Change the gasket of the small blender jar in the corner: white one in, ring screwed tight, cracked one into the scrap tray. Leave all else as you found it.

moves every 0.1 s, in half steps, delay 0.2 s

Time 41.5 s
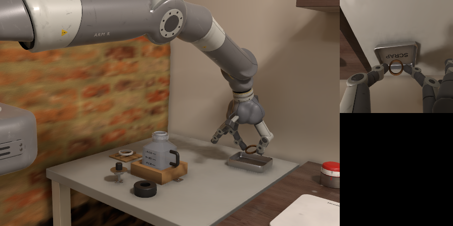C512 R565589541525593526428500569038t500468676i530622659m500529678r470622659e491493449

R500518498t500500501m500499500
Rt500499500m500501500
R500500500t500498500m500503500
Rt500496500m500504500
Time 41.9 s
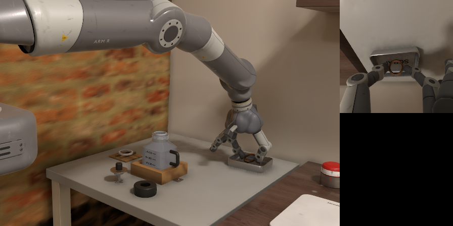C512 R565596541525593526428500569038t500468676i530622659m500529678r470622659e491497450

Rt500495500m500505500
Rt500495500i500501499m500505500r500501499
Ri500502498m500504500r500502498
Ri500503498
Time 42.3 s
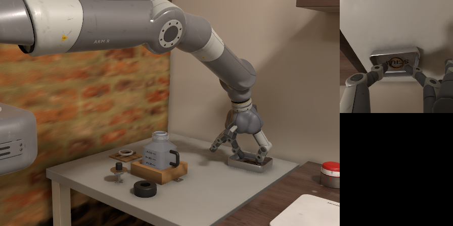C512 R565596541525593526428500569045t500465676i530622659m500533678r470622659e491497450

R500496500r500502498
R500484500m500501500
R496466500
R478448503
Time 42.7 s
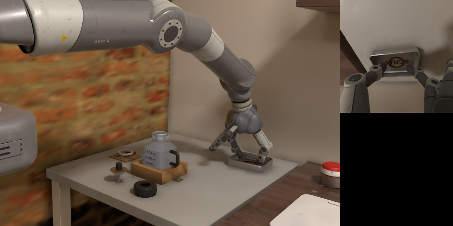C512 R565596541525593526428500569051t500461676i530625657m500536678r470624658e491497450

R462442503
R462452503
R472472503
R486490502
